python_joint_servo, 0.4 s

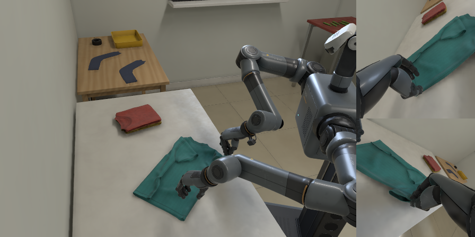R joints 102 24 -91 121 68 -96 138, 414 109 888, 0 -2 -100, 94 -33 0, 0, tips 16 38 125, 24 50 125, 6 50 126, -13 48 121. L joints 7 99 -19 125 75 -39 25, 524 339 871, 1 0 -100, -94 33 -1, 28, tips 17 -25 123, 25 -69 124, 6 -69 125, -15 -69 121. Torso joints 556. Base. Camera 463 999 1671, 15 -80 -58, -98 -19 2
right.servo_j([1.781, 0.417, -1.592, 2.116, 1.184, -1.682, 2.408])
right.gripper.move(0.000)
right.move_thumb(0.016, 0.038, 0.125)
right.move_index(0.024, 0.050, 0.125)
right.move_middle(0.006, 0.050, 0.126)
right.move_ring(-0.013, 0.048, 0.121)
left.servo_j([0.117, 1.730, -0.329, 2.189, 1.308, -0.688, 0.435])
left.gripper.move(0.028)
left.move_thumb(0.017, -0.025, 0.123)
left.move_index(0.025, -0.069, 0.124)
left.move_middle(0.006, -0.069, 0.125)
left.move_ring(-0.015, -0.069, 0.121)
torso.move(0.556)
base.move(0.000, 0.000, 0.000)

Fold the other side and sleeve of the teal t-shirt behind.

right.servo_j([1.787, 0.525, -1.580, 2.133, 1.140, -1.602, 2.227])
right.move_thumb(0.018, 0.054, 0.120)
right.move_index(0.023, 0.040, 0.122)
right.move_middle(0.006, 0.045, 0.123)
left.servo_j([0.118, 1.729, -0.329, 2.189, 1.307, -0.689, 0.436])
left.gripper.move(0.027)
left.move_thumb(0.017, -0.024, 0.123)
left.move_index(0.025, -0.068, 0.124)
left.move_middle(0.006, -0.068, 0.125)
left.move_ring(-0.014, -0.069, 0.121)
